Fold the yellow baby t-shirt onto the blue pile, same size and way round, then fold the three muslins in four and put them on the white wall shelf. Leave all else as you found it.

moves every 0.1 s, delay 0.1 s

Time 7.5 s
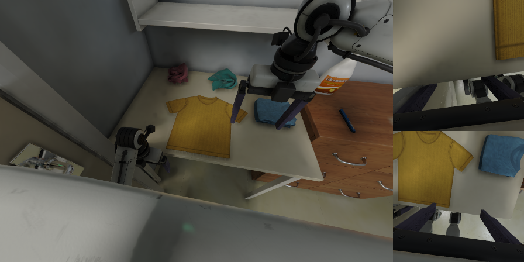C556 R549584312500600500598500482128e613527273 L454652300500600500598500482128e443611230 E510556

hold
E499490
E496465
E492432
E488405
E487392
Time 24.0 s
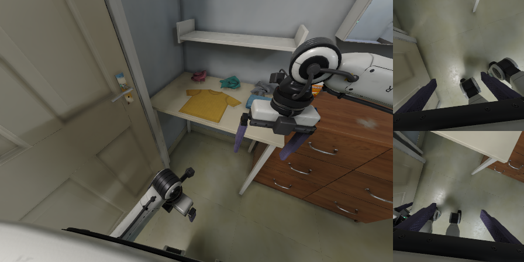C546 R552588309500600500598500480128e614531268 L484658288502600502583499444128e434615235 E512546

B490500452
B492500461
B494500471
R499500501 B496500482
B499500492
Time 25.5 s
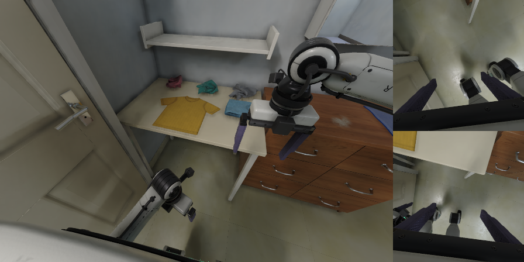C546 R551588309500600500598500480128e614531268 L484658288502600502583499444128e434615235 E512546

B556501519
B550501517
R500499499 B542501514
B533500511
B522500507
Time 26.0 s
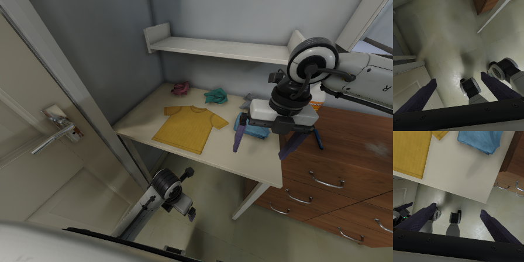C546 R551588309500600500598500480128e613531268 L484658287502600502583499444128e434615234 E512546

B510500503
hold
hold
hold
hold
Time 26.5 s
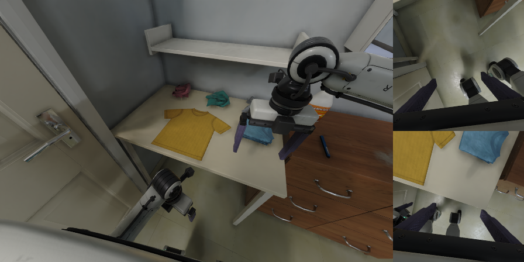C546 R551588309500600500598500480128e614531269 L484658288502600502583499444128e434615235 E512546

hold
hold
R496501502500496500496 L499491503501503501496
R493503504500492500491 L499481507502505501491e495499517
R492504504500491500500 L499478509502506500500e469492547
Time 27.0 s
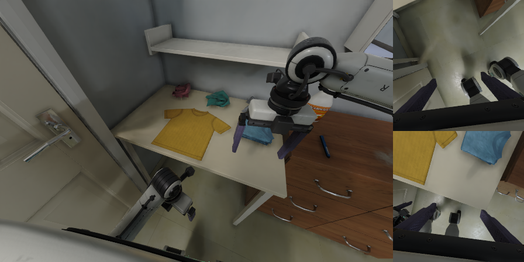C546 R550588310500600500599500484128e613531269 L484655289502600503581500442128e434615236 E512546

R491503504500491500485 L497479507502506501485e458484561
R491503505500490500500 L494479507502506502500e465479557
R491504505500489500494 L495477508501507501494e474476552
R490505505500489500500 L495475510501507501500e481474547
R488505505500488500493 L494475511502508502493e485473542
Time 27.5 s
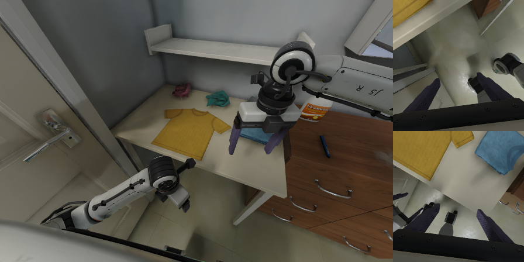C546 R545590312500600500600500504107e609532273 L482642294500600508573506432107e417606264 E512546

R488505506501487500500 L494476512502509502500e488473536
R487506506501486500492 L494476513502509502492e490474531
R486507507500485500500 L493477515503509502500e492476525
R486507507500485500493 L492479516503510502493e492478520
R486507507500485500500 L492482516502512503500e492477518
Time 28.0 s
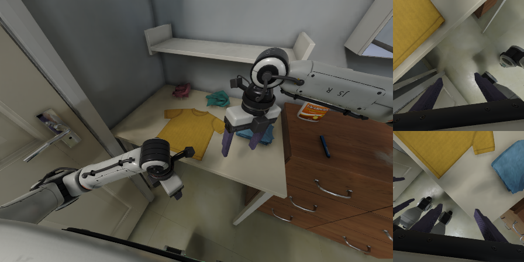C546 R539593315500600500596500528092e603533277 L479630300498599514562512422092e411592283 E512546

R486507507500485500494 L492484517500514503494e491474518
R485508507500485500500 L491486518499515504500e490472517
R485508507501486501493 L490487518499515504493e490472515
R486508507501486501500 L489487519498515504500e490472513
R500500500500501500495 L500501500500499500495e501501500
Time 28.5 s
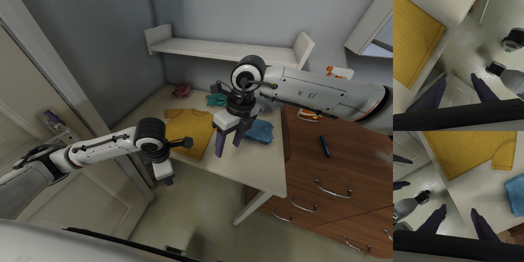C546 R529598320499600500583500556072e594536282 L473620311495599515535516408072e405578293 E512546

hold
hold
R501499500500500500500
R500500501 L500501500
R499500500
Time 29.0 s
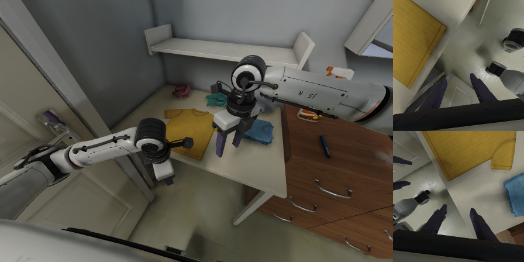C546 R531597319500600500585500553067e595535281 L475622309495599515538515409067e407578292 E512546

B500499496
B500499488
L500500500 B500500476
B501500465
R501500500 B501500455
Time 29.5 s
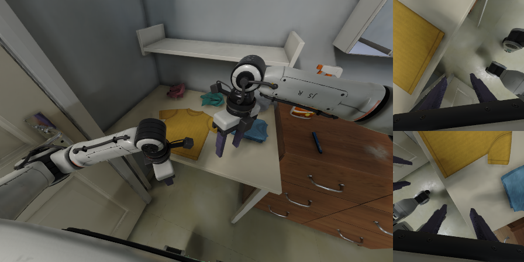C546 R531597319500600500585500553067e594535283 L475622308495599515538515409067e406578291 E512546

L501500501 B501500447
R501500500 L501499500500501500500 B501500440
L501500500 B502500433
B502500428
B501500426
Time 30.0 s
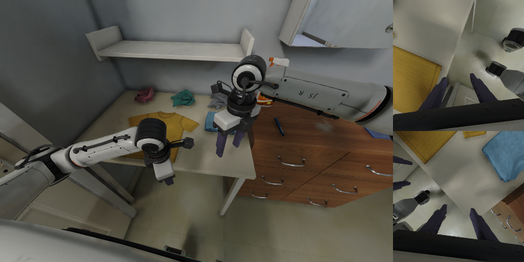C546 R531597319500600500585500553067e596535281 L475622309495599515537515408067e407578292 E512546

B501500425
R500500499 B502500425
B502500426
B502500430
B501500436
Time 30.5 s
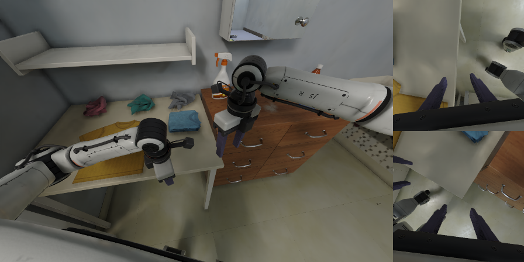C546 R531597319500600500585500553067e594535284 L475622309495599514537515408067e405578289 E512546

B501500443
B501500451
B501500460
B501500471
R499500500 L499500500 B500500482
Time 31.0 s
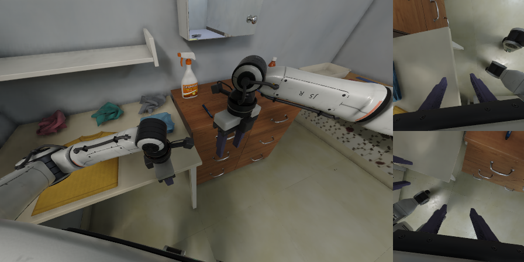C546 R531597319500600500584500553067e595535282 L475622309495599514537515408067e406578291 E512546

L499500500 B501500492
R499500500 L499500499 B508500498
R499500501 B522500500
B537500500
B548500499
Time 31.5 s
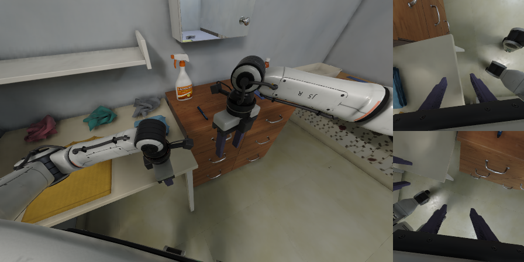C546 R531597319500600500584500553067e595536280 L475622309495599515537516409067e406578291 E512546

B552500499
L500500500500499500500 B549500499
B541500499
B527500500
L500499499 B511500500
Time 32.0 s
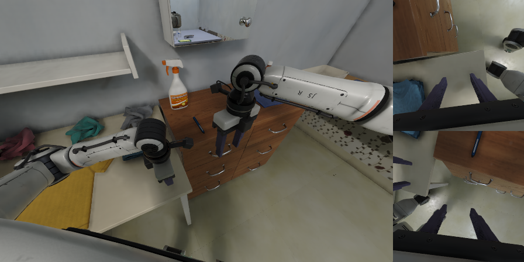C546 R530597319500600500585500553067e595535281 L475622308495599514538515409067e406578291 E512546

B501500504
B498500511
B499500520
B501500529
L499500500 B502500538
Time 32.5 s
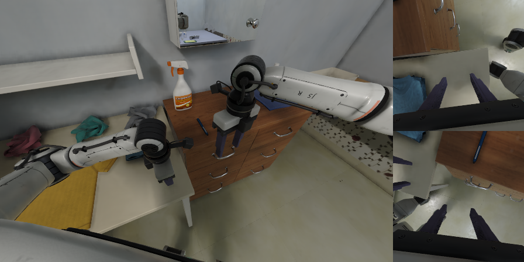C546 R530597319500600500585500553067e596535280 L475622308495599515538515409067e408578293 E512546

B502500545
R499500500 B502500551
B501500558
B501500564
L499500500 B502500569
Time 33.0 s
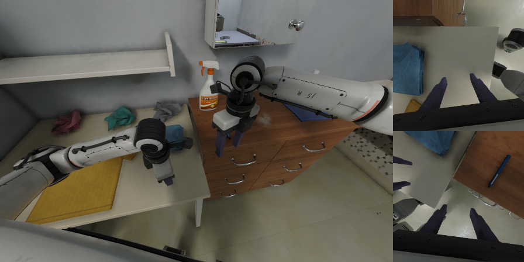C546 R530597319500600500585500553067e597535279 L474622308495599515538515409067e408578294 E512546

B502500573
B502500576
R499499500500499500500 B502500577
B502500579
B501500579
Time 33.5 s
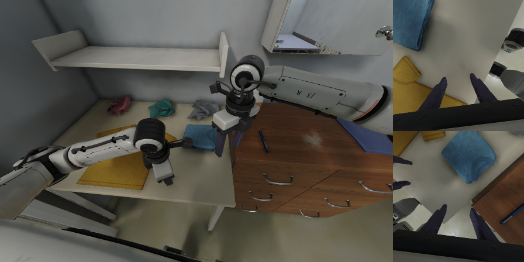C546 R530597319500600499584500554067e597535279 L474622308495599515538515409067e409578294 E512546

B501500578
B502500577
B502500574
B502500570
B502500566
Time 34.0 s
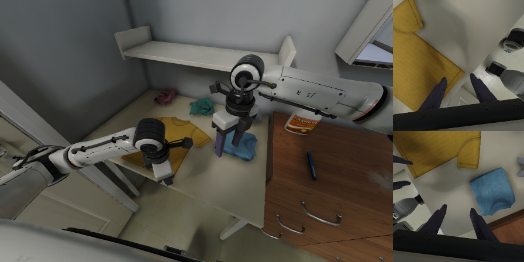C546 R530597319500600499584500554067e595535282 L474622308495599515538515409067e406578292 E512546

B501500561
B501500555
B501500548
R501500500 B501500540
B501500532
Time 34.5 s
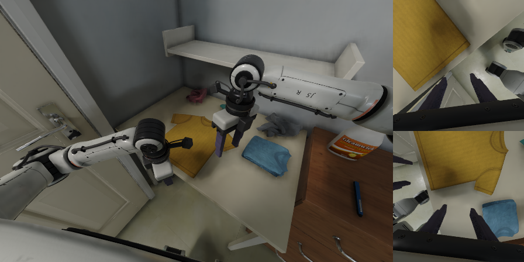C546 R530597319500600499584500554067e596535280 L474622308495599515538515409067e407578293 E512546

L501500500 B501500524
B500500515
R501501500500501500500 L501500500 B500500507
R501500499
hold
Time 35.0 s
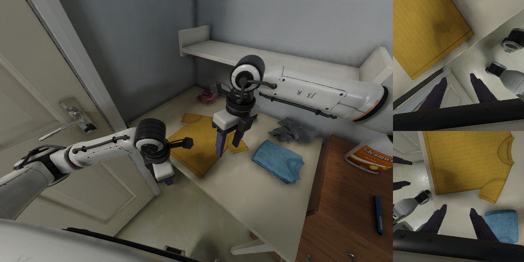C546 R530597319500600500584500554067e595535282 L475622309495599515538515409067e407578292 E512546

R500500500
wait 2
E496503
E482512
E467522
E464524
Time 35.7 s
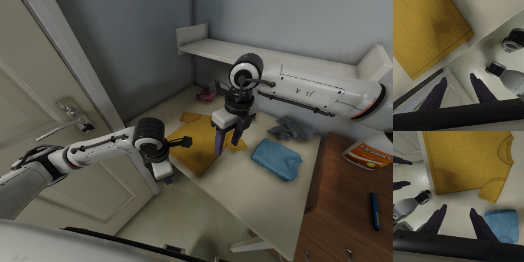C547 R528597320500600500583500555067e594535284 L473622308495599515540515410067e405578290 E510547

hold
hold
hold
hold
hold
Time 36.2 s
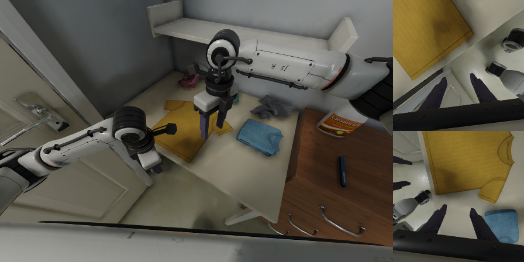C552 R517595323500600500576500565067e586533296 L463620305493599514551515415067e398576278 E503552

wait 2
R498503498500499500483 L498497505499504500483e495490503
R496506497500498500500 L495495511498508500500e491481506
R494508497500498500500 L493495514498509501500e490478507
R494508496500498500500 L493495514498510501500e490479506
R494509496500497500500 L493494515498511500500e492479505
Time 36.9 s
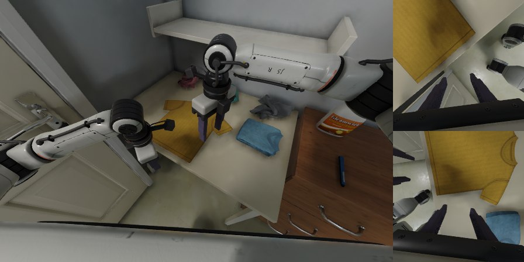C552 R515598322500600499574500567056e585535296 L462618309494599512543514411058e396570281 E503552

R494510496500497500500 L493495516497512500500e492480504
R493511495500497500500 L492496517497513500500e495484503
R491511495500496500500 L492497518497514501500
R490512495501496501500 L491497520497515501500
R490514495501497501497 L490498520497515500497
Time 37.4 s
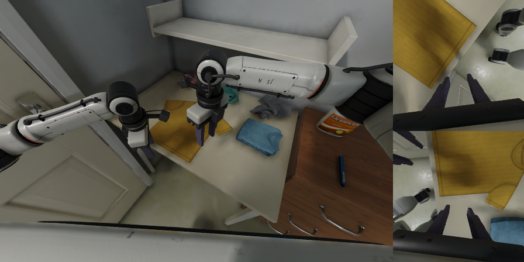C552 R511603320501600499570500572050e582537297 L457616318495600508519509402050e392560283 E503552

R490515494500497500497 L490499521498516500500
R489515495500496500496 L490500521498517501496
R490515495500495500500 L490500521498516501500
R490515495500495500496 L491501521498516500496
R489515496500496500500 L491504520498515499500
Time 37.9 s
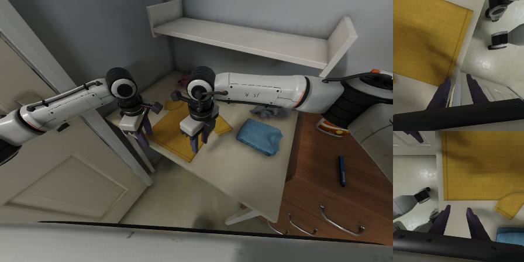C552 R506611317500600500564500577046e578542298 L452615329496600503488503401046e393557285 E503552

R490515496500496500497 L492507518499514499497
R490514496500496500500 L493510517500514499500
R491512497500496501497 L493510516500513499497
R491512497500496501500 L493511514499511499500
R492512497500497500500 L494511513500510499500
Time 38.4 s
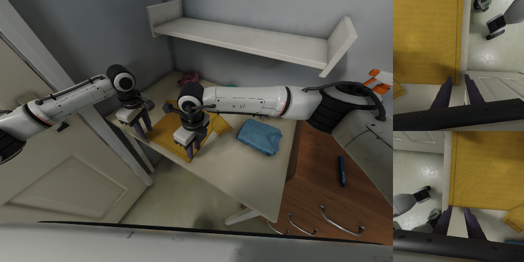C552 R500619315500600500558500582036e573546298 L447619339498600501462500408036e395557286 E503552

R492510498500497500500 L495510512500510499500
R493509498500497500500 L495509511500509499500
L497505507500505500500
R499502499501499500497 L499502502500501500497
R500500500501500500497 L500500500501500500497
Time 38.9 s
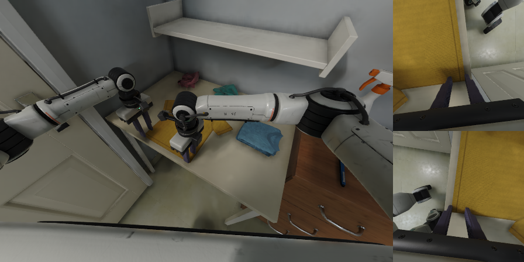C552 R496624313500600500553500585036e569548298 L445624345500600500447500415036e397558288 E503552

R500500500500500500500 L500500500501500500497
hold
hold
hold
hold
R501503502 L501503502
